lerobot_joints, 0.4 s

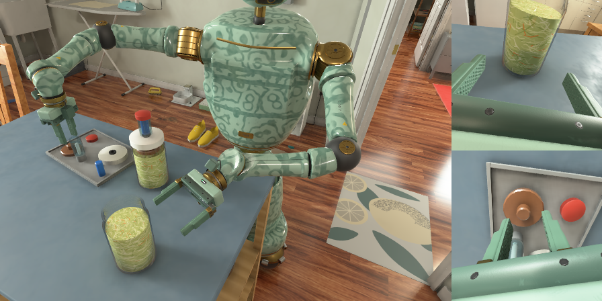R joints 126 80 -124 89 -114 96 -118, 452 -538 66, -1 1 -100, -100 -10 1, 42. L joints 71 19 -87 93 -2 -53 -81, 634 -54 69, 85 -48 -22, -48 -87 1, 110. Torso joints 250. Base. Camera 1023 205 594, -77 -25 -59, -33 94 3
{"right_j1.pos": 125.8, "right_j2.pos": 80.4, "right_j3.pos": -124.3, "right_j4.pos": 89.1, "right_j5.pos": -114.4, "right_j6.pos": 95.9, "right_j7.pos": -117.5, "right_grip.pos": 38, "left_j1.pos": 71.1, "left_j2.pos": 18.6, "left_j3.pos": -86.6, "left_j4.pos": 92.7, "left_j5.pos": -2.1, "left_j6.pos": -52.9, "left_j7.pos": -80.8, "left_grip.pos": 100, "t1.pos": 250.2, "forward.pos": 0.0, "left.pos": 0.0, "turn_left.pos": 0.0}

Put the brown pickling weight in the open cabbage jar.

{"right_j1.pos": 124.8, "right_j2.pos": 80.5, "right_j3.pos": -124.2, "right_j4.pos": 88.6, "right_j5.pos": -113.6, "right_j6.pos": 94.2, "right_j7.pos": -116.8, "right_grip.pos": 38, "left_j1.pos": 71.1, "left_j2.pos": 18.4, "left_j3.pos": -87.1, "left_j4.pos": 91.8, "left_j5.pos": -3.5, "left_j6.pos": -51.8, "left_j7.pos": -80.9, "left_grip.pos": 100, "t1.pos": 250.2, "forward.pos": 0.0, "left.pos": -0.1, "turn_left.pos": 0.0}
